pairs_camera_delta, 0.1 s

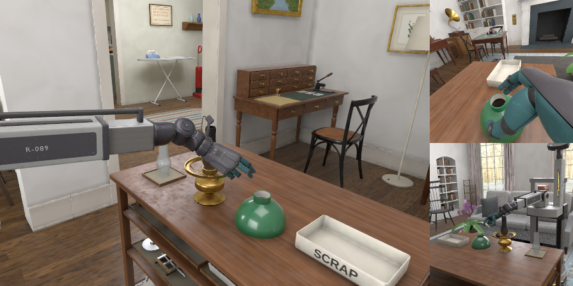R 88 83 997, 52 51 69, 67 26 -70, 63, tips 15 8 122, 24 86 123, 6 86 123, -9 32 78, -19 32 70. Base. Camera 1384, 2 -94 -34

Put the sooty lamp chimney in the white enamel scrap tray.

position x=-36 y=-40 z=+9 rotation rx=+0.8 ry=-2.8 rz=-1.0 grip=-4 thumb thumb_x=+1 thumb_y=+5 thumb_z=+0 index index_x=+0 index_y=-4 index_z=+0 middle middle_x=+0 middle_y=-3 middle_z=-1 ring ring_x=+0 ring_y=-1 ring_z=-2 little little_x=+1 little_y=+0 little_z=-1
